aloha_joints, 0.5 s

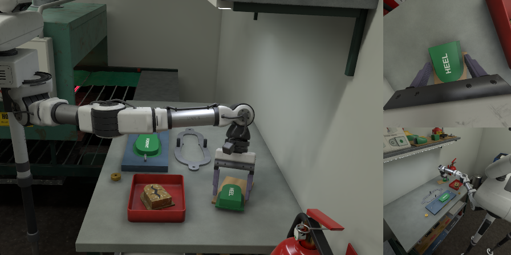R joints 43 98 -93 50 79 -100 -72, 869 -281 33, -8 -34 -94, -97 23 0, 80. Torso joints 527. Base. Camera 685 -1203 607, 6 92 -38, 100 -4 5
[0.746, 1.717, -1.621, 0.870, 1.380, -1.744, -1.253, 0.73, 0.527, 0.000, 0.000, 0.000]

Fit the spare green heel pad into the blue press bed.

[0.757, 1.714, -1.620, 0.880, 1.377, -1.739, -1.262, 0.36, 0.527, 0.000, 0.000, 0.000]
